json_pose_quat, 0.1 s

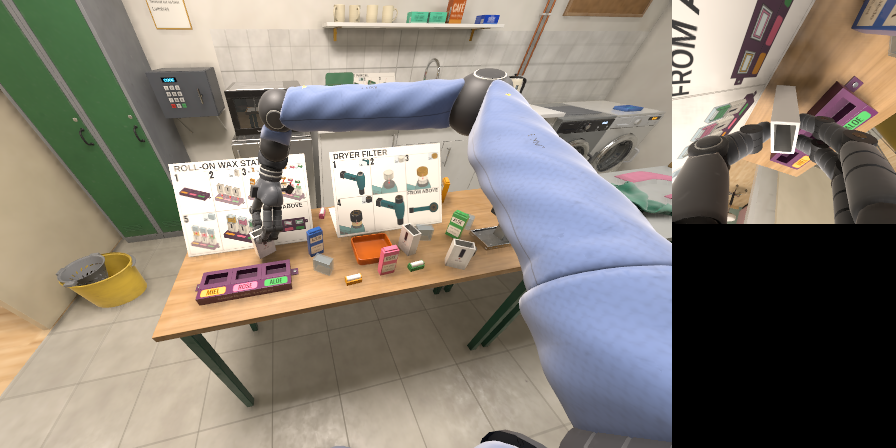R 690 137 102, -18 30 -94, -85 -53 0, 27, tips 0 -25 176, 15 24 178, -15 24 178. Base. Head -8 39. Camera 142 -16 559, 77 -11 -63, -15 -99 0
{"arm": {"position": [0.690, 0.137, 0.102], "rotation": [0.090, -0.860, 0.477, 0.156], "gripper": 0.027, "thumb": [0.000, -0.025, 0.176], "index": [0.015, 0.024, 0.178], "middle": [-0.015, 0.024, 0.178]}, "base": [0.000, 0.000, 0.000], "head": [-0.146, 0.678]}

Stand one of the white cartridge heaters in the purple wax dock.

{"arm": {"position": [0.667, 0.165, 0.132], "rotation": [0.099, -0.830, 0.527, 0.152], "gripper": 0.012, "thumb": [0.000, -0.010, 0.171], "index": [0.015, 0.013, 0.174], "middle": [-0.015, 0.011, 0.174]}}
